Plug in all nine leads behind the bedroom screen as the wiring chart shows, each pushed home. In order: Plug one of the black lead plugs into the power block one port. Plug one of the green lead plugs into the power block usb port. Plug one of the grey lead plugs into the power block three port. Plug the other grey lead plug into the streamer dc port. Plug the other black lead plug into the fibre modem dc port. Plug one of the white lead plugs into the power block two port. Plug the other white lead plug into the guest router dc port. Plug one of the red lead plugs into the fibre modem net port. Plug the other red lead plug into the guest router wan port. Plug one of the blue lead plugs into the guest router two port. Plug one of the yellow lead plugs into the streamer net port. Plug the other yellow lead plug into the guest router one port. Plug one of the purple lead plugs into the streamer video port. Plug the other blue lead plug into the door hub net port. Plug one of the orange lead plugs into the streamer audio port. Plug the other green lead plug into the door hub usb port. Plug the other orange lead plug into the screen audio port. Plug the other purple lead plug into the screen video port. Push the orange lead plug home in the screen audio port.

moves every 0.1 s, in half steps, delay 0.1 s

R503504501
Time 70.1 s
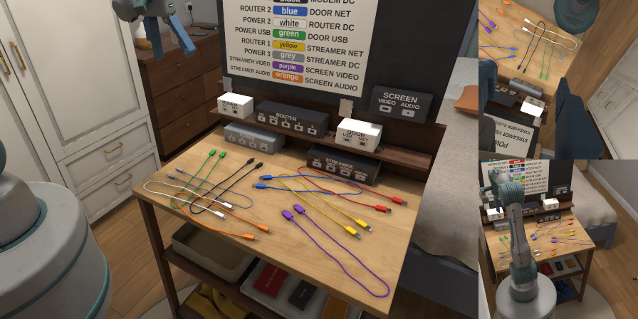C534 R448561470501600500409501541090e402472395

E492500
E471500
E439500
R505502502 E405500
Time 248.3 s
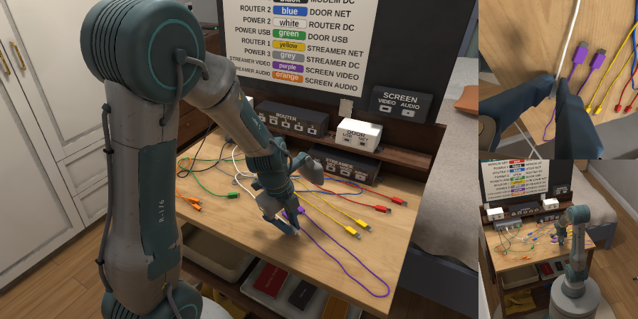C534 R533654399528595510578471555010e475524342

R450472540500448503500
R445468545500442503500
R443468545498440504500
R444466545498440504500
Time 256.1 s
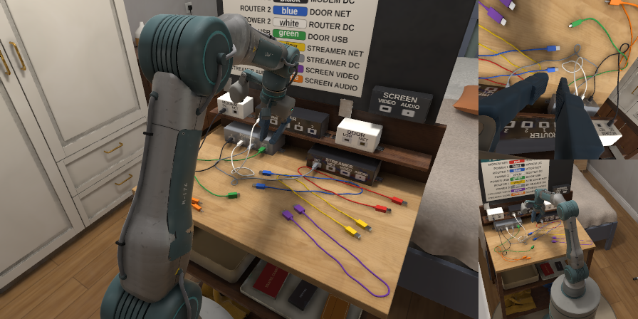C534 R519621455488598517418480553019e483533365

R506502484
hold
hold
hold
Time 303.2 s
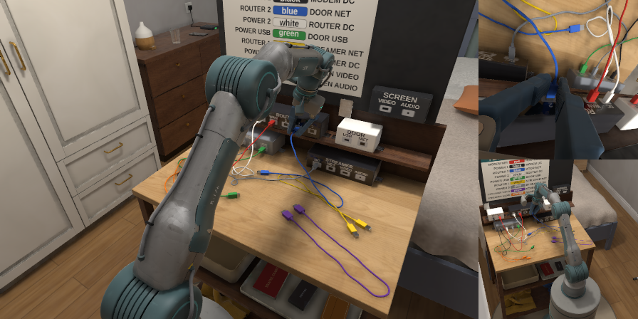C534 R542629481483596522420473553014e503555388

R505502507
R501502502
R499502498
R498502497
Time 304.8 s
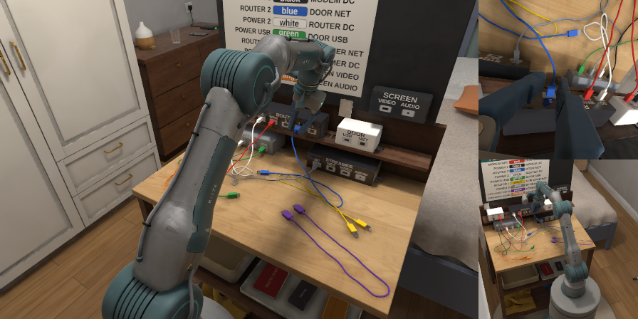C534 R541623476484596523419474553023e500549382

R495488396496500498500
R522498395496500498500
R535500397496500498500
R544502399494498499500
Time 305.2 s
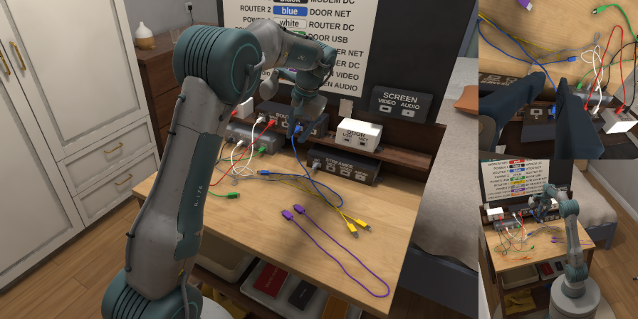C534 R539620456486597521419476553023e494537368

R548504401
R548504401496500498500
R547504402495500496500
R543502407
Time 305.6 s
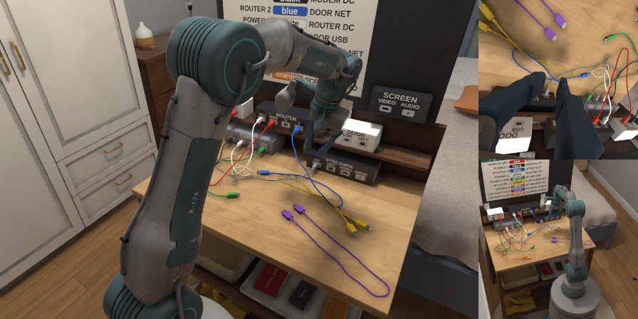C534 R549620435486597519418478553023e494533358

R540504417496500498500
R531504435
R520504455
R509502477
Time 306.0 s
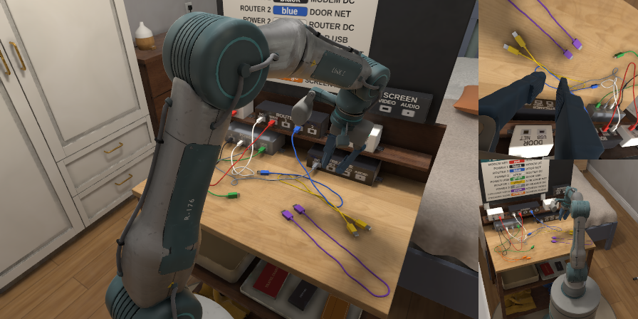C534 R557621418487598518418480554023e495530351

R502500492497500499500
hold
hold
hold
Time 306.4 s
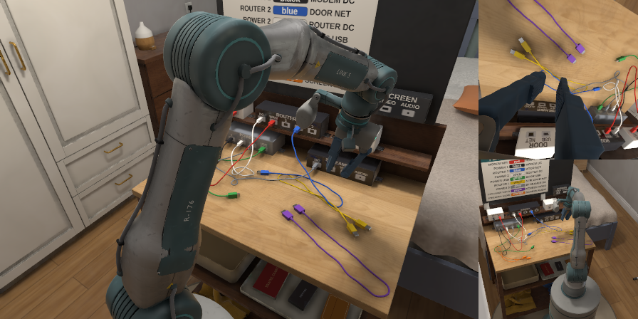C534 R559621416487598517418480554023e495530350

hold
R501508497500514500500
R504516495500530500500
R507522490500546500500
R509524489500554500500
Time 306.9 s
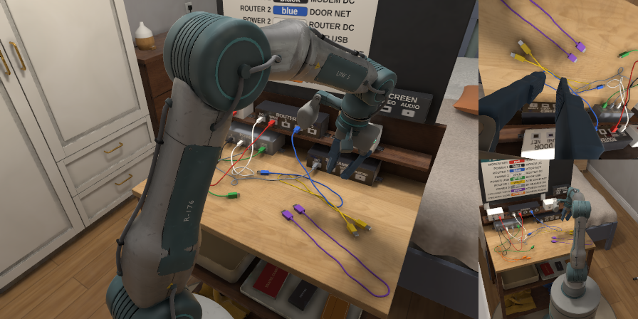C534 R559622415489598517424480562023e495530349

R510526487500560500500
R510528488500560500500
R510528488501560498500
R511528487501560498500
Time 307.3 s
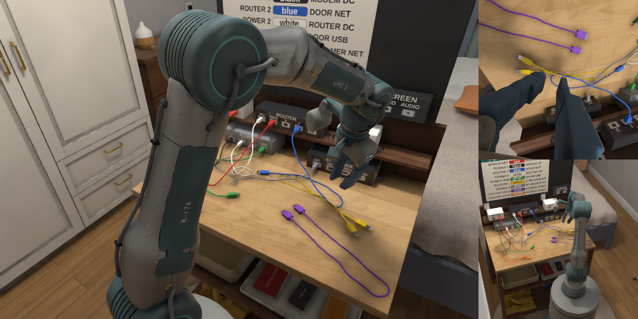C534 R562627413496598521455480587023e494529348

R509528486500560500500
R509528488502560500500
R510528487502560500500
R510528486500560498500
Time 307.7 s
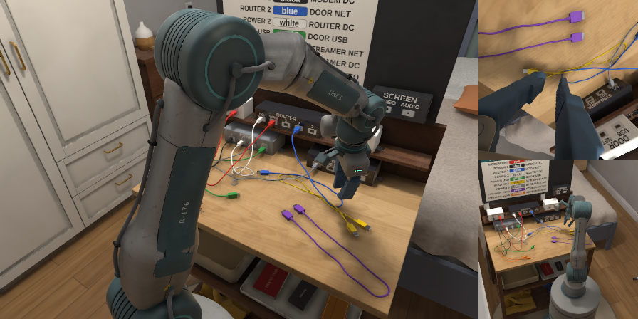C534 R565633411505598521496479598023e493529347

R511528485500560498500
R509528486500558498500
R510526486500560500500
R509528485500560500500
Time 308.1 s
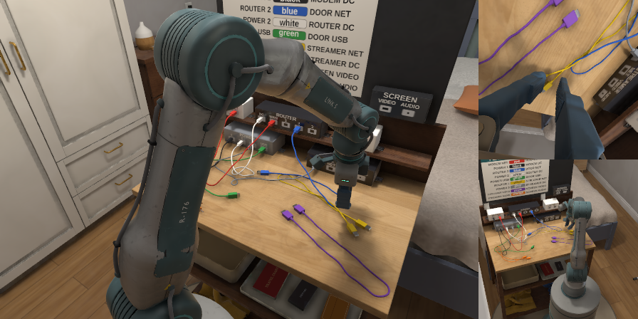C534 R567639408514597518537478590023e493529348

R510528485501560497500
R509528486500560497500
R508528485501560499500
R509528484501560499500
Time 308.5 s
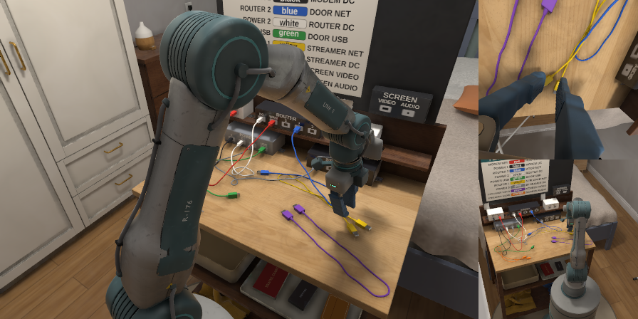C534 R570644405520597511571478566023e494530350

R508524486500556497500
R506522490498548499500
R503516493500534500500
R502510494500520500500
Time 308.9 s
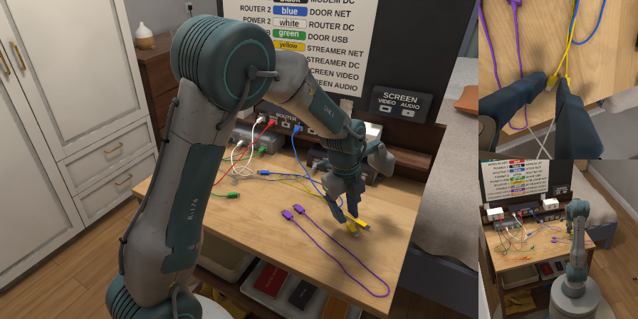C534 R572650403524597503591477534023e497532353

R499504496501510498500
R499502498
R499502498500502500500
hold
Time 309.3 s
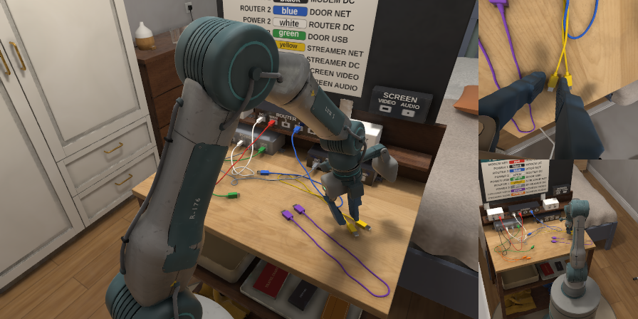C534 R572651402524597501594476524023e498533354

hold
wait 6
R496500501
hold
hold
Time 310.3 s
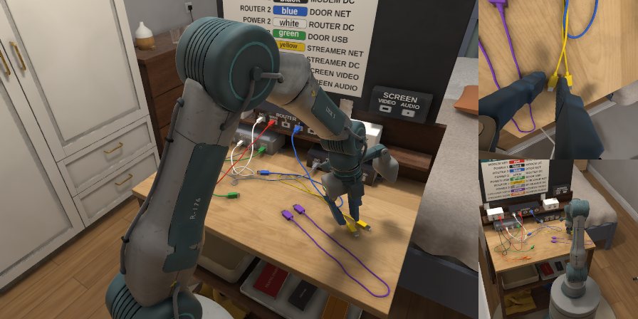C534 R572651402524597501594477524023e498533354

hold
R507514489499502498500
R515526481
R515536479499502498500
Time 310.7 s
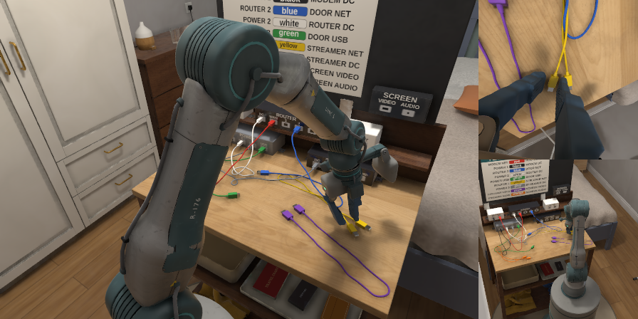C534 R573652401524597500594476523023e498533354

R512534482498502498500
R505530489
R501522496
R496514507
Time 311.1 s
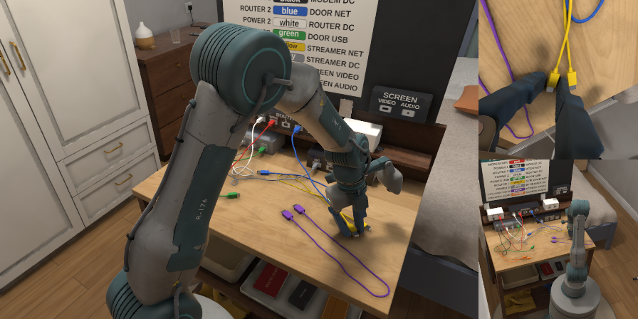C534 R576658398525597499594476522023e502535355

R494508517
R493508525
R494508527500502498494
R497510522
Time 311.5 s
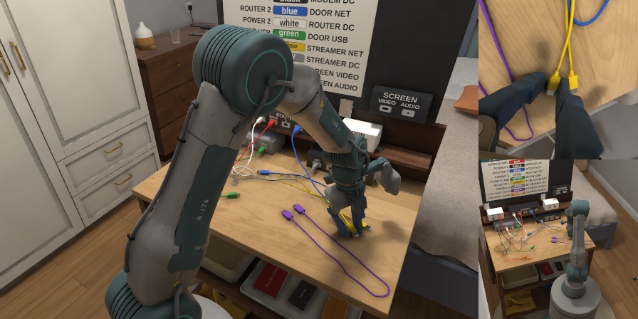C534 R575659399525597498594476523023e503536357

hold
R498500498500500500500
hold
hold
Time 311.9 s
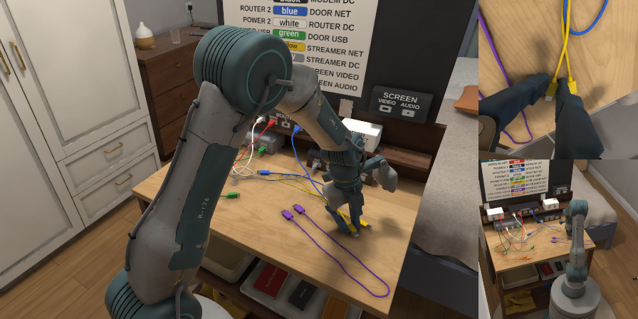C534 R575660402525597498594476523017e503536358

R497500497
hold
hold
R498500500500500500497
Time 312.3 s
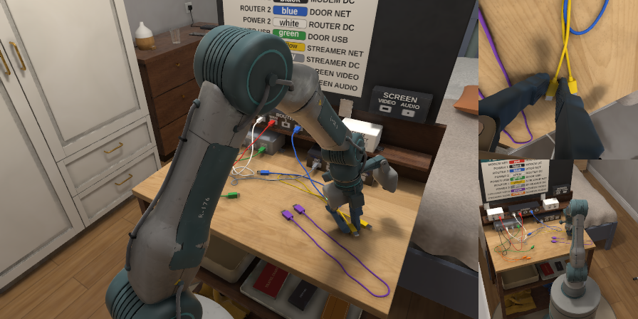C534 R575660402525597498594476523017e503536358

hold
hold
R497502497500500500492
R498502498500500500492
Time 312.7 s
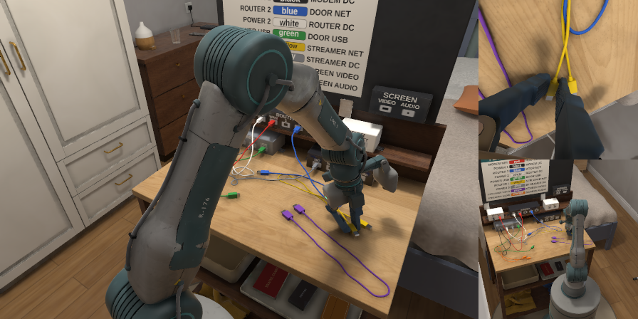C534 R575659402525597498594476523015e503536358

R498500500500500500493
hold
hold
R498492500
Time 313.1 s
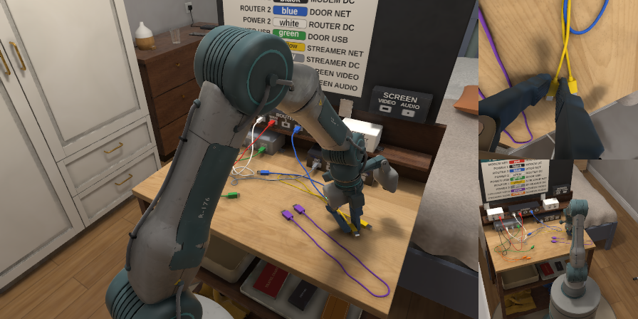C534 R575659402525597498594477523014e503536358

R498482500
R498472500
R498470500
R498480498
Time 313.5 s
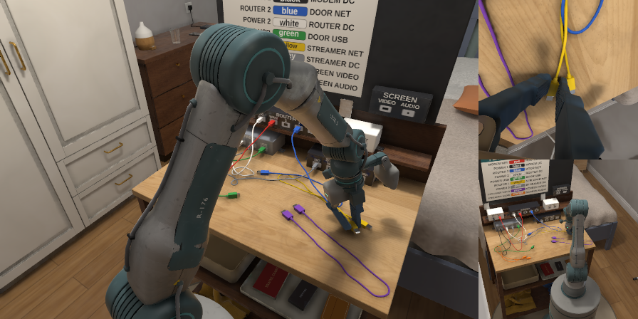C534 R575656402525597498594476523014e501535357

hold
R498500500
hold
hold
hold
